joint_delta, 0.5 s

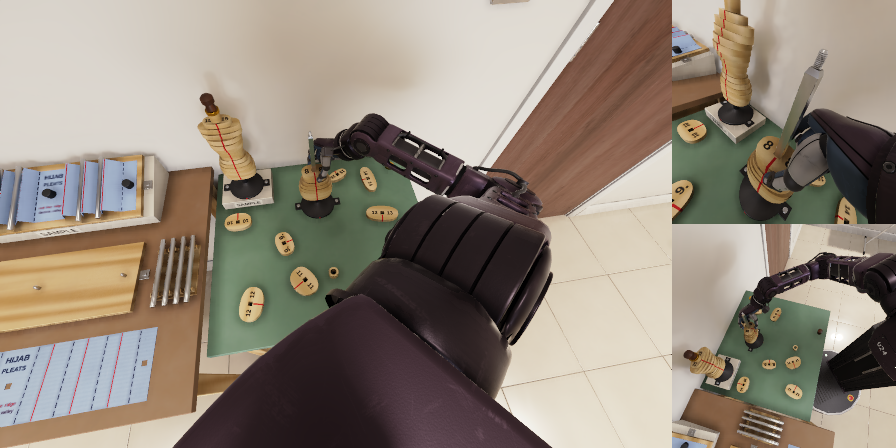R joints -17 53 13 109 53 -52 40, 428 -359 154, 16 39 -91, 92 -39 -1, 29, tips 12 10 104, 13 66 106, 5 37 53, -8 36 47, -19 35 42. Torso joints 716. Base. Head -49 61. Camera 93 -53 680, 32 -37 -87, -76 -65 0

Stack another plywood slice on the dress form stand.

R434529578514568500465518t500489500i500514500m500500509r500498506l501499506 B500500500 E501500
